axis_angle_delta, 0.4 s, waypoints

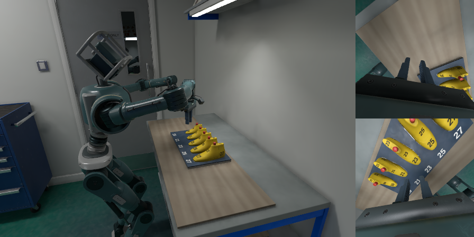R 455 -135 166, -1 1 -100, -73 -68 0, 26. L 461 183 146, 0 0 -100, 70 -71 0, 26. Base. Camera 69 -1115 579, 29 89 -35, 95 -32 -4

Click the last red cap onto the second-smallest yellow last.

done
